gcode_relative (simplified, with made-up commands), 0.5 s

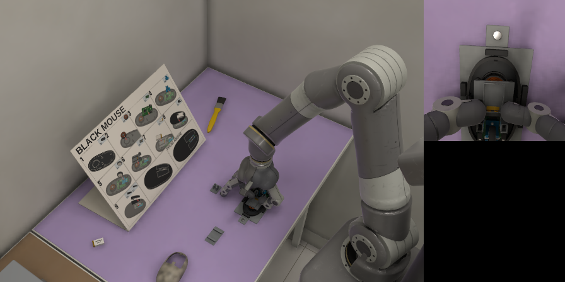R 429 -15 22, 0 0 -100, 98 18 0, 14, tips 0 -21 157, 30 95 176, 0 17 159, -30 95 176. Base. Camera -78 694 1220, 47 -48 -74, -72 -70 0

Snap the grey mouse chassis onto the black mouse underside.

G91 G1 X-0.1 Y0.0 Z4.0 A0.0 B0.0 C0.0 S17.7
M100 (thumb) 0.0 -8.2 2.4
M100 (middle) 0.0 9.0 3.3
